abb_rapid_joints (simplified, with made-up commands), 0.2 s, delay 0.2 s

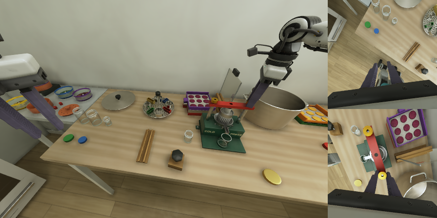R joints 120 49 -118 73 -70 91 143, 532 -379 207, 0 0 -100, 83 -55 0, 29. L joints 125 68 -92 119 -63 110 -90, 333 301 277, 0 0 -100, 57 -82 0, 36. Torso joints 405. Base. Head 0 41. Camera 154 0 501, 75 0 -66, 0 -100 0
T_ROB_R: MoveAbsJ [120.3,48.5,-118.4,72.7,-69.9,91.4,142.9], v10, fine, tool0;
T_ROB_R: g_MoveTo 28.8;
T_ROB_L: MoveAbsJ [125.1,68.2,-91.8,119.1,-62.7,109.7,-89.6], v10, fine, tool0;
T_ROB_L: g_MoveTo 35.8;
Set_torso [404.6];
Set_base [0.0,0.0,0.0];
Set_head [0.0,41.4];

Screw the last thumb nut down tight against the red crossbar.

T_ROB_R: MoveAbsJ [122.0,47.9,-121.4,72.7,-68.2,90.1,163.8], v60, fine, tool0;
T_ROB_R: g_MoveTo 43.8;
